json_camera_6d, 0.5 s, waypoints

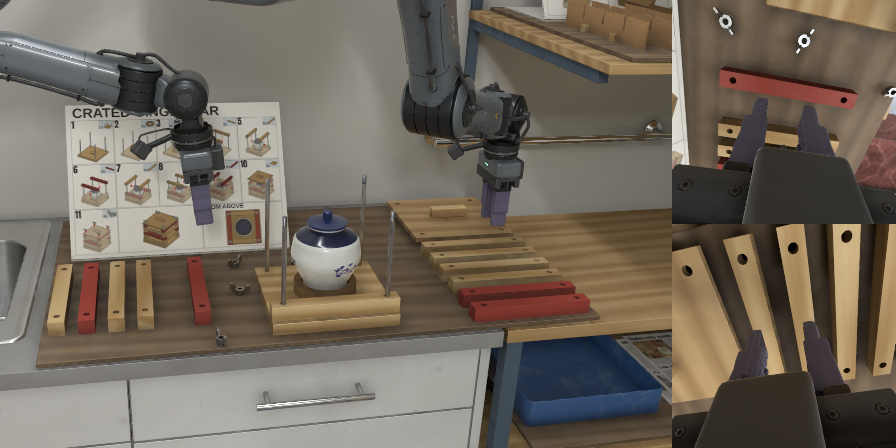R 309 -17 1594, -3 93 38, 22 37 -90, 36. L -228 -19 1392, 6 91 41, 23 38 -90, 31. Base. Camera 680, 4 -92 -38
{"right": {"position": [0.309, -0.017, 1.594], "rotation": [0.974, -0.057, 0.218, 0.223, 0.373, -0.901], "gripper": 0.036}, "left": {"position": [-0.228, -0.019, 1.392], "rotation": [0.971, -0.149, 0.186, 0.230, 0.382, -0.895], "gripper": 0.031}, "base": [0.000, 0.000, 0.000]}

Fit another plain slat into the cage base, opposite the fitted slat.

{"right": {"position": [0.313, -0.022, 1.622], "rotation": [0.974, -0.053, 0.219, 0.223, 0.377, -0.899], "gripper": 0.036}, "left": {"position": [-0.228, -0.019, 1.392], "rotation": [0.971, -0.149, 0.186, 0.230, 0.381, -0.896], "gripper": 0.031}, "base": [0.000, 0.000, 0.000]}
